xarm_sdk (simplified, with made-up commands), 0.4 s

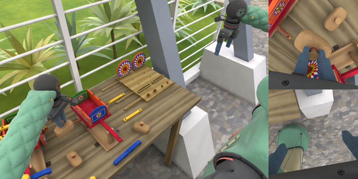R 450 -438 302, 0 0 -100, 0 -100 0, 110. L 699 403 170, 0 0 -100, -49 87 0, 18. Base. Camera 103 526 833, 54 -50 -67, -68 -73 0
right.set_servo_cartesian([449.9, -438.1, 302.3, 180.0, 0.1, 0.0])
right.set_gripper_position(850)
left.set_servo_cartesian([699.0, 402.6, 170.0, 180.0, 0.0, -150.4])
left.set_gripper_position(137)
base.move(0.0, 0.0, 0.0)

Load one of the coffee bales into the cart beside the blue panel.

right.set_servo_cartesian([449.9, -438.7, 301.7, 180.0, 0.1, 0.0])
left.set_servo_cartesian([698.1, 329.0, 231.9, 179.9, -0.1, -154.5])
left.set_gripper_position(0)
